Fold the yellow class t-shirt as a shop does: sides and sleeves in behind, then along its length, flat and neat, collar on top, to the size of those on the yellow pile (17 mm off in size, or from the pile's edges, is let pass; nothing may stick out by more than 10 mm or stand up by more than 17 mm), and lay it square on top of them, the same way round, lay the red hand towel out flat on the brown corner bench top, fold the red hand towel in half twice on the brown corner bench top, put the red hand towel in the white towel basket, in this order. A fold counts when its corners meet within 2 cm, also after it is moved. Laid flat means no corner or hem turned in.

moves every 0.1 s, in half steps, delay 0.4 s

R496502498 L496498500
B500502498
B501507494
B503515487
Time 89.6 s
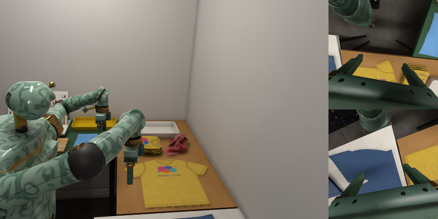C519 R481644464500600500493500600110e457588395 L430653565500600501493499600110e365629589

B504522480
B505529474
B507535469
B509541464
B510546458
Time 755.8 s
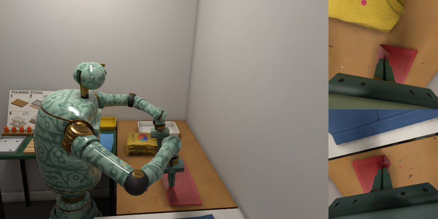C519 R525691516507600501402507482003e489642451 L509692612507600501598493518004e456634664

B507500500
hold
hold
hold
hold
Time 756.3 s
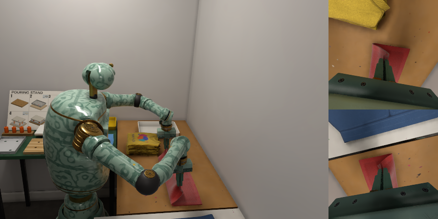C519 R534691518507600501402507482003e498642453 L518692614507600501598493518004e465634665

hold
R504500500 L504500502499500502500
R510500503501500503500 L508502502
R518504504499500506500 L516504504499500506500
R527506504498500508500 L523506507500500509500
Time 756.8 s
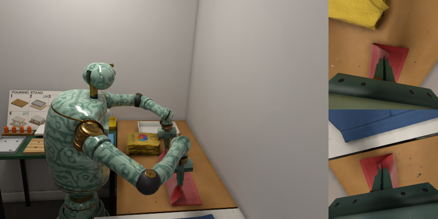C519 R535691518507600501402507482003e498642453 L518692614507600501598493518004e465634665

R530508506497500510500 L530508508499500511500
R533508505497500510500 L530510508497500510500
R533508505497500510500 L528510507498500508500
R530510506500500509500 L527512509500500509500
R529512505498500508500 L525514508500500509500
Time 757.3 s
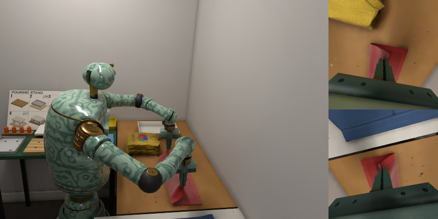C519 R539692519503600501402503482003e500642457 L522693615503600500598497518004e468635663

R525516503498500508500 L524516505498500508500
R525520503498500508500 L521518506498500508500
R525522503499500506500 L521522506498500508500
R525524503499500506500 L521524506499500506500
R522526504498500508500 L519524507499500506500
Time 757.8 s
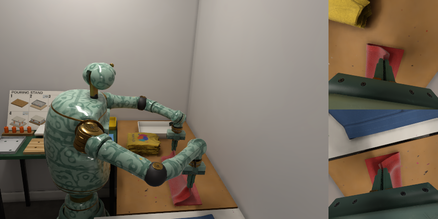C519 R547695521493600499402493482003e504641466 L530696617494600499598507518004e473636656

R521524504497500505500 L517524506501500507500
R519524503498500504500 L515524505499500506500
R517522502498500504500 L514522503500500504500
R515522501498500504500 L513522504501500503500
R513522502498500504500 L512522504501500503500
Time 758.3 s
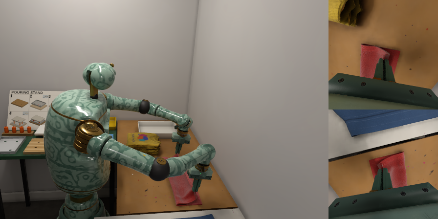C519 R555702522485599498403485482003e508642478 L537703620485599497597515518004e479640645

R513524502 L510524503
R513522502499500502500 L510522503501500503500
R511520501499500502500 L508518502
R507514499499500502500 L505514503499500502500
R503508499 L504510502
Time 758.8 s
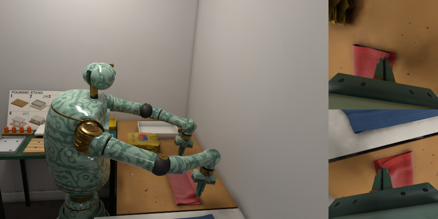C519 R559709523481598497404481482003e508643488 L541709620481598496596519518004e482643636

hold
hold
hold
hold
R498498499499500502500 L497496501502500501500
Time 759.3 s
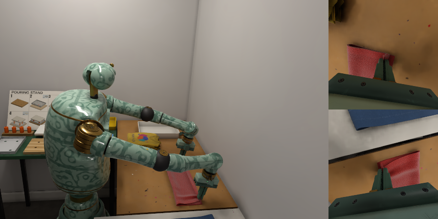C519 R561713523480598496404479482003e508644495 L543713621479598495596521518004e484644629

R496494498 L497492501
R496490496499500502500 L496488500501500503500
R495488493498500504500 L494484499498500504500
R492490494500500504500 L494484499498500504500
R494492495500500504500 L495488502500500504500
R494496495498500504500 L493494501
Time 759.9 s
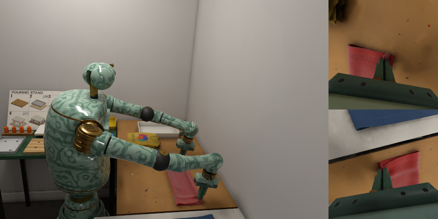C519 R561713523479598496404479482003e508644495 L543712621479598496596521518004e484644630

R494502495498500504500 L493500501501500503500
R494506495498500504500 L492504503500500504500
R494508495498500504500 L493506501500500504500
R494506495498500504500 L494506499
R496504496 L495504502501500503500
